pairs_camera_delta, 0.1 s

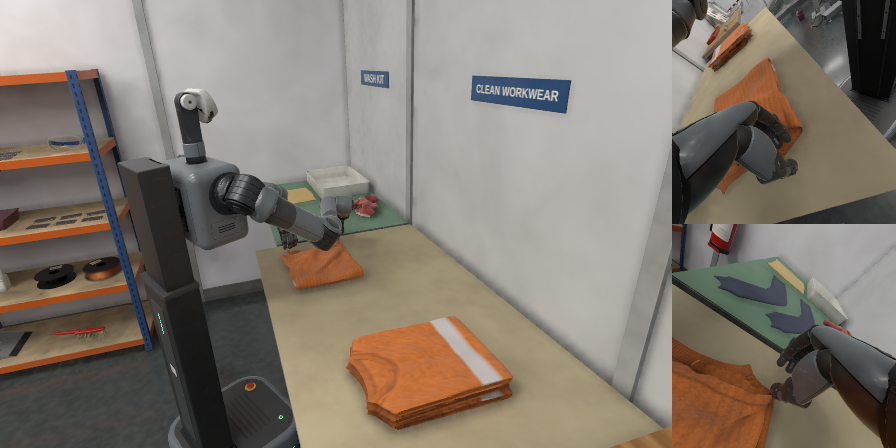R 4 46 1841, 4 88 48, -20 -46 87, 26, tips 17 25 123, 25 68 124, 6 68 125, -15 69 121. L -221 87 1795, 1 89 46, -41 -42 81, 27, tips 17 -25 124, 25 -68 124, 6 -68 124, -15 -68 121. Base. Camera 791, -6 -92 -38

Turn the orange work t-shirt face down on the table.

R: position x=+0 y=-3 z=-1 rotation rx=-0.7 ry=+0.1 rz=-0.2 grip=+13 thumb thumb_x=+0 thumb_y=-7 thumb_z=+0 index index_x=+1 index_y=+7 index_z=+0 middle middle_x=+0 middle_y=+7 middle_z=+0 ring ring_x=-1 ring_y=+7 ring_z=+0 | L: position x=+0 y=-3 z=-1 rotation rx=-0.4 ry=-5.5 rz=-2.3 grip=+13 thumb thumb_x=+0 thumb_y=+7 thumb_z=+0 index index_x=+1 index_y=-7 index_z=+0 middle middle_x=+0 middle_y=-7 middle_z=+0 ring ring_x=-1 ring_y=-7 ring_z=+0 | base forward=+0 left=+0 turn_left=+0.0
